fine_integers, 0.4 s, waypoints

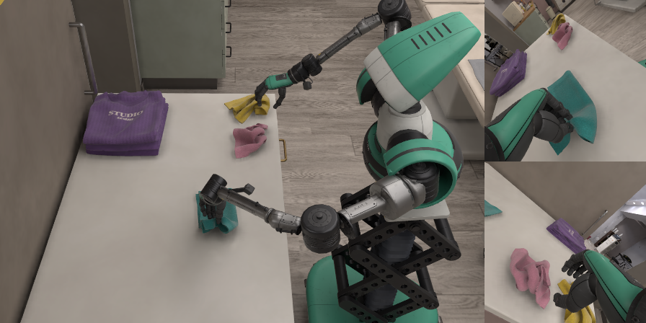R 411 -422 940, 26 0 -96, 96 3 26, 45, tips 15 17 125, 21 77 126, 4 77 125, -12 77 122, -27 80 109. L 574 89 872, -1 12 -99, -11 99 12, 2, tips 13 -33 125, 21 -50 126, 2 -50 125, -13 -47 121, -28 -49 109. Base. Camera 498 1239 2139, 0 -74 -67, -100 -1 1
41053,-42246,93963,20418,21080,2723,4499,1506,1657,12459,2112,7657,12560,385,7657,12523,-1218,7728,12169,-2731,7959,10936,57442,8870,87235,1731,-31243,-1852,244,1331,-3262,12486,2139,-5037,12568,156,-4975,12539,-1281,-4696,12129,-2805,-4928,10911,0,0,0

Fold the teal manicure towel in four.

41058,-42221,93966,20420,21081,2724,4489,1525,1638,12446,2109,7653,12562,393,7717,12555,-1203,7713,12163,-2726,7975,10934,57463,8741,87396,1744,-31267,-2075,0,2111,-7778,10071,1789,-2465,11174,532,-3765,11841,-1271,-4655,12109,-2789,-4989,10907,4,-11,0
